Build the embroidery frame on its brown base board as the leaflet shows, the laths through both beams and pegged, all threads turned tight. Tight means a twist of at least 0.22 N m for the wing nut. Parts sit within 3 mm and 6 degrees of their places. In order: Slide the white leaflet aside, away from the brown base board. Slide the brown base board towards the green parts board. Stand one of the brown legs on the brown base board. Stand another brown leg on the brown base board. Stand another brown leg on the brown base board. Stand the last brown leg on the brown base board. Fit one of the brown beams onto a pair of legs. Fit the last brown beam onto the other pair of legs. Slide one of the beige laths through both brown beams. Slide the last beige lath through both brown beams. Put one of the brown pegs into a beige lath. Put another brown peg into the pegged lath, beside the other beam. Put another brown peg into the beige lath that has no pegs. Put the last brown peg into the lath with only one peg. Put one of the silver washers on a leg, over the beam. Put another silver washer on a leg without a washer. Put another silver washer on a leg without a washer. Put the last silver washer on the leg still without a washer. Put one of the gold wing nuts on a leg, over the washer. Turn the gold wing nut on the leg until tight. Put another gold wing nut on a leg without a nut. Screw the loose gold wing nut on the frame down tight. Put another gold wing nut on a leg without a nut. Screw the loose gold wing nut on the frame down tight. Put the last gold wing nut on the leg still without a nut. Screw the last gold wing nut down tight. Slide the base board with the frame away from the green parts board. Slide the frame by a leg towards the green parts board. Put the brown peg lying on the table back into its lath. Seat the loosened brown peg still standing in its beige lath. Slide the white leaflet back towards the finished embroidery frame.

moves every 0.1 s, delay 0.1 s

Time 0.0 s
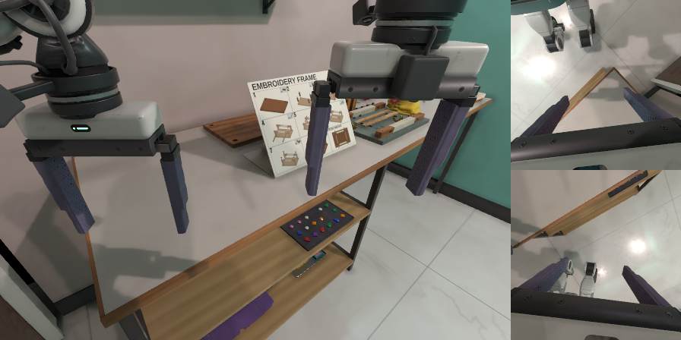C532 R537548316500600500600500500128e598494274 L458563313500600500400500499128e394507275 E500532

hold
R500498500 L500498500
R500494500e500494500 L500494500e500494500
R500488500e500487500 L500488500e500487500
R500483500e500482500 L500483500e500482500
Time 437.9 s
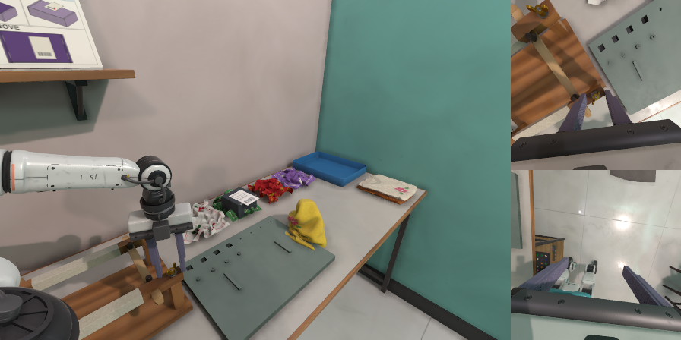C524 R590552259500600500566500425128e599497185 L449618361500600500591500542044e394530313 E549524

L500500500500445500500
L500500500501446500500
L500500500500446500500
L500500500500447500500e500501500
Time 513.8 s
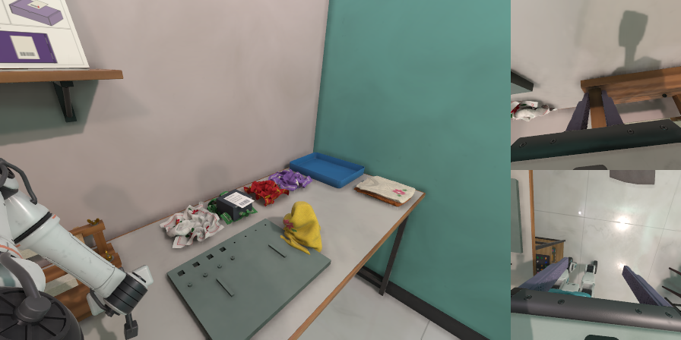C524 R590552259500600500566500425128e599497185 L402644373447561559425500433027e402538324 E549524

hold
L500499500500500500500
hold
hold
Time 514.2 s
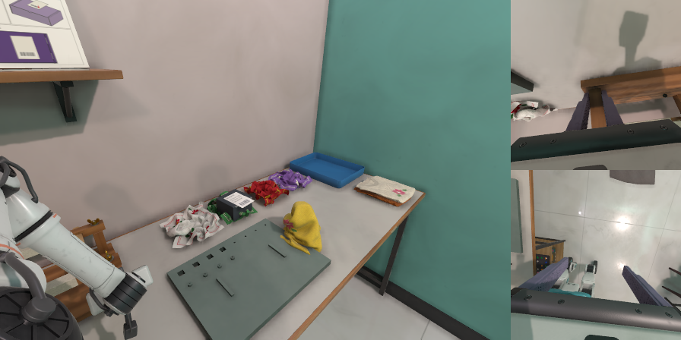C524 R590552259500600500566500425128e599497185 L401644374448561559425500434027e402537324 E549524

hold
L501499499500499500517
hold
hold
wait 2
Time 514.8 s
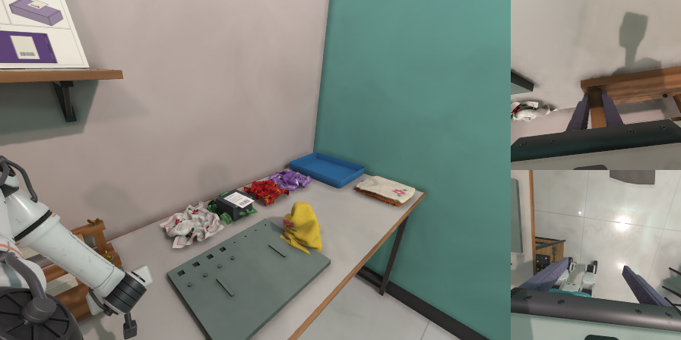C524 R590552259500600500566500425128e599497185 L402644374448561559425500434035e402537324 E549524

L500500500
hold
hold
hold
L506496492499499500500
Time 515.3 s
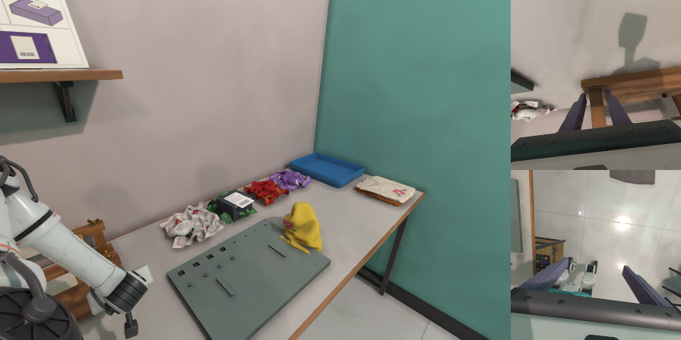C524 R590552259500600500566500425128e599497185 L402644374447561559426500433044e402537324 E549524

L513491485
L516486483
L516483483500499500484
L518485482500498499500
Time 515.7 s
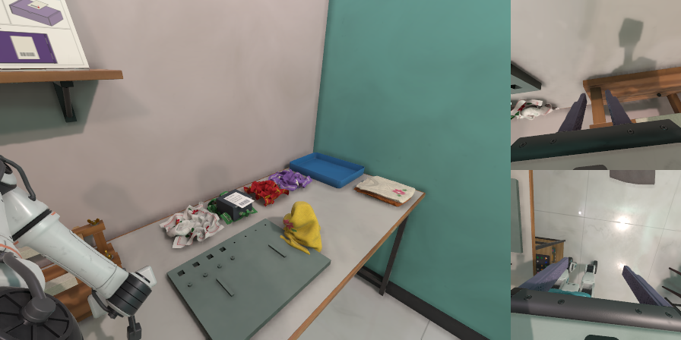C524 R590552259500600500566500425128e599497185 L406640368447562558426500433044e401536323 E549524

L522489480500496499500
L528495476499492500500
L533500473499489500500
L536502472499487500500
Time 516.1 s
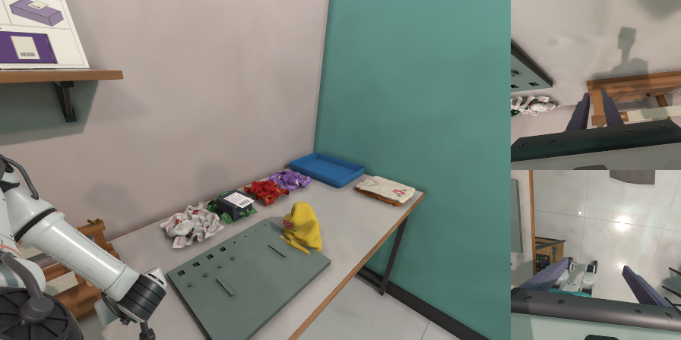C524 R590552259500600500566500425128e599497185 L418635358443563552433500426028e404542327 E549524

L536502471500487500500
L535503472500488500500
L533504473500488501500e536531520
L528505477500490501500e538520519
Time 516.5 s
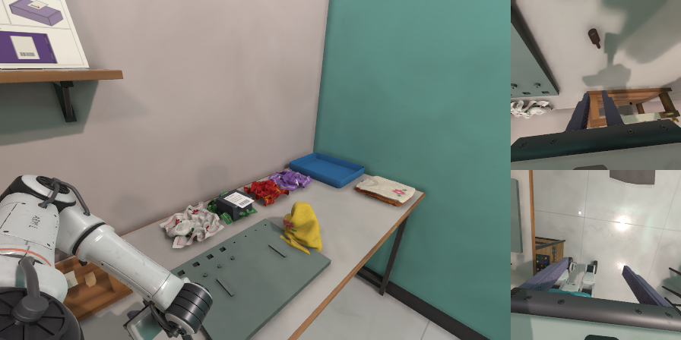C524 R590552259500600500566500425128e599497185 L432636346435564542446500416028e414554334 E549524

L522504483500492501500e536508517
L519505485500493501500e533505514
L522506483501492501500e538507513
L526508479501491501500e544509511
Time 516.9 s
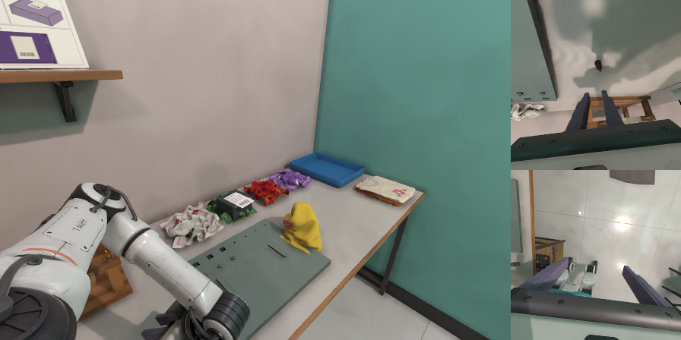C524 R590552259500600500566500425128e599497185 L444639337429562532459500409028e435561343 E549524

L525511480500492501500e542508508
L519513484500493501500e534508504
L511514491500496501500e525503503
L504514496e517500502
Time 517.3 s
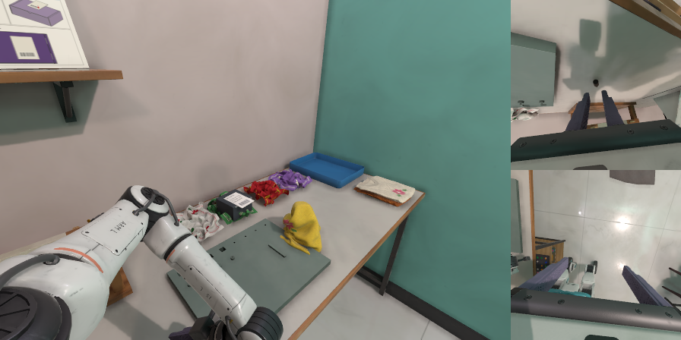C524 R590552259500600500566500425128e599497185 L453643330424561525469500405028e448564345 E549524

L501509499e507499501
hold
hold
hold
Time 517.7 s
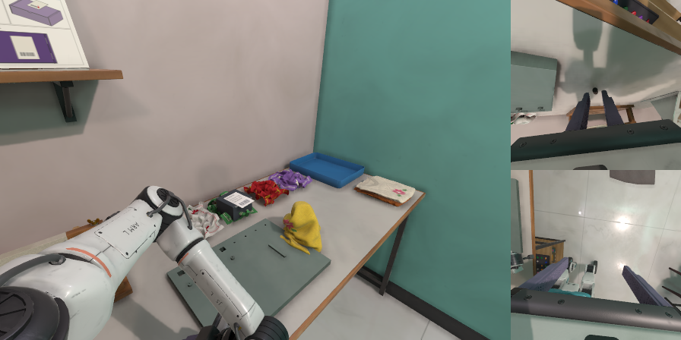C524 R590552259500600500566500425128e599497185 L454647329424560524470500405028e453564346 E549524

L496503502
L492506503
L490508503
L491507503500500499500
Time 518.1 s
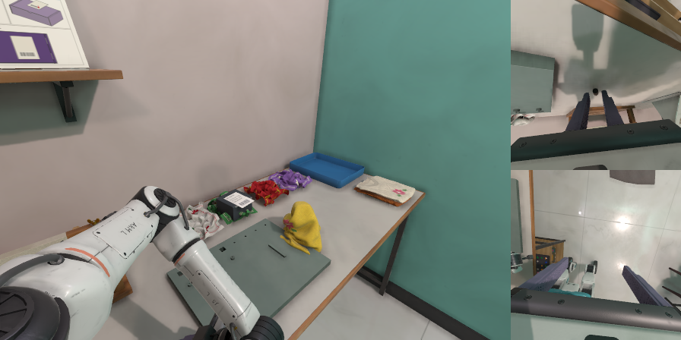C524 R590552259500600500566500425128e599497185 L452648329424560524470500405028e451564345 E549524

L493505503
L496503501
hold
hold
